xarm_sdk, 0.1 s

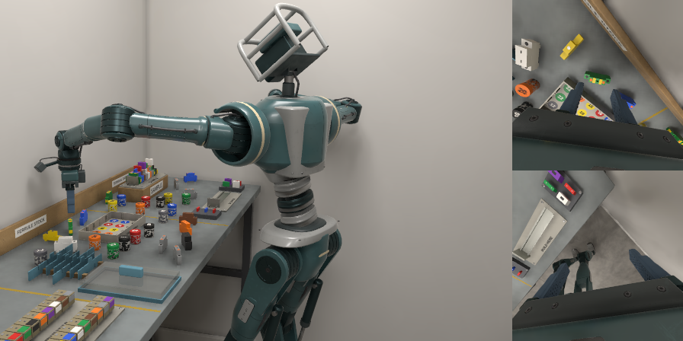R 329 -368 1081, 0 1 -100, -14 -99 -1, 110. L 523 437 966, -1 0 -100, 84 -54 -1, 50. Base. Camera -830 1313 1457, 58 -78 -23, -80 -60 4
right.set_servo_cartesian([329.4, -368.0, 1080.8, -179.3, 0.3, -8.1])
right.set_gripper_position(850)
left.set_servo_cartesian([522.6, 437.1, 965.8, -179.3, 0.2, 57.5])
left.set_gripper_position(387)
base.move(0.0, 0.0, 0.0)

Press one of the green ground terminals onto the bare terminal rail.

right.set_servo_cartesian([329.4, -367.9, 1080.8, -179.3, 0.3, -8.1])
left.set_servo_cartesian([522.2, 436.3, 960.2, -179.4, 0.1, 57.7])
base.move(0.0, -0.3, 0.0)
